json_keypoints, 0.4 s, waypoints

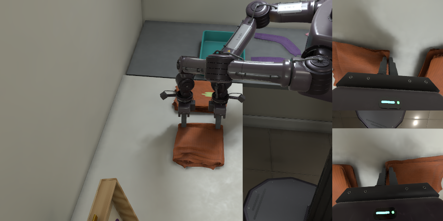R 408 114 27, -4 11 -99, -36 92 12, 8. L 544 166 27, -4 11 -99, 36 -92 -12, 5. Base. Camera 44 1364 1245, 33 -67 -66, -90 -43 -1
{"right": {"points": [413.0, 100.5, 146.3, 413.5, 100.7, 25.5, 403.3, 126.7, 28.7]}, "left": {"points": [548.9, 152.9, 146.3, 548.3, 154.2, 25.6, 539.1, 177.6, 28.6]}, "base": [0.0, 0.0, 0.000]}

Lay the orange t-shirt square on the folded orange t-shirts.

{"right": {"points": [399.1, 135.6, 294.2, 402.4, 126.4, 173.8, 392.2, 152.4, 174.8]}, "left": {"points": [534.3, 189.1, 293.5, 537.4, 181.6, 173.2, 528.4, 204.4, 174.0]}, "base": [0.0, 0.2, 0.000]}
